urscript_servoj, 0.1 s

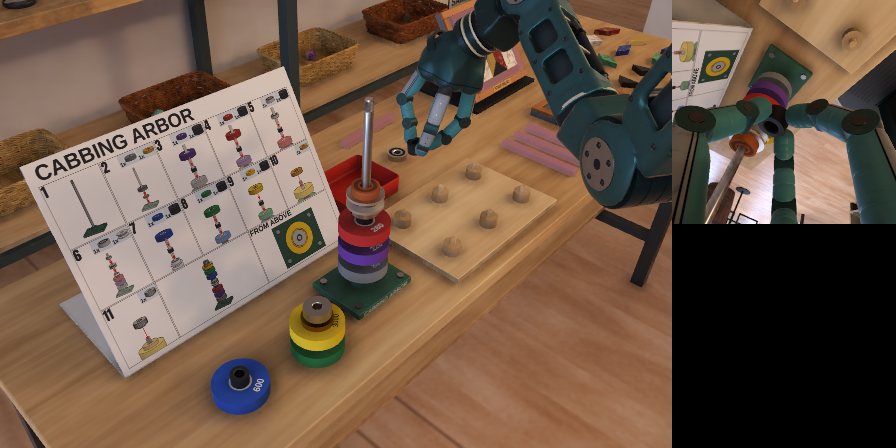R joints 38 19 95 36 -79 155, 495 -188 213, 14 26 -96, -99 7 -13, 17, tips 0 -21 152, 9 5 147, -17 10 151. Torso joints 813. Base. Camera 77 521 694, 50 -61 -61, -77 -64 0
servoj([0.6606, 0.3230, 1.6508, 0.6289, -1.3720, 2.7060])
rq_move(225)
set_thumb([0.000, -0.021, 0.152])
set_index([0.009, 0.005, 0.147])
set_middle([-0.017, 0.010, 0.151])
set_torso([0.813])
set_base([0.000, 0.000, 0.0000])

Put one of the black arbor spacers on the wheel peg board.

servoj([0.6798, 0.2982, 1.4981, 0.6069, -1.1945, 2.6277])
rq_move(251)
set_thumb([0.000, -0.014, 0.149])
set_index([0.010, 0.005, 0.148])
set_middle([-0.008, 0.005, 0.147])
set_base([0.000, 0.000, -0.0001])
